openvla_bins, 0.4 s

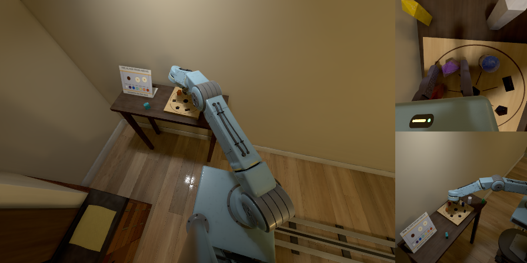R -11 -232 874, 53 42 73, 1 86 -50, 45. Camera 699, 0 -50 -87

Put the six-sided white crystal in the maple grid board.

137 120 93 129 114 89 158
